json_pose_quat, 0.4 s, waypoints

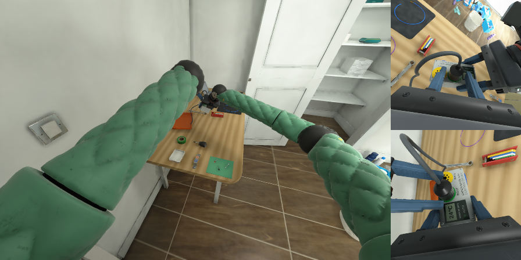R 1030 70 163, 46 41 -78, 16 -91 -38, 65. L 1062 85 206, -7 -64 -77, -96 -17 23, 45. Camera 156 11 658, 77 11 -62, 14 -99 0
{"right": {"position": [1.030, 0.070, 0.163], "rotation": [0.210, -0.944, -0.031, -0.252], "gripper": 0.065}, "left": {"position": [1.062, 0.085, 0.206], "rotation": [0.291, 0.744, -0.575, 0.179], "gripper": 0.045}}

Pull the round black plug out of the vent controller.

{"right": {"position": [1.030, 0.070, 0.164], "rotation": [0.211, -0.943, -0.031, -0.254], "gripper": 0.055}, "left": {"position": [1.060, 0.077, 0.196], "rotation": [0.292, 0.743, -0.575, 0.179]}}
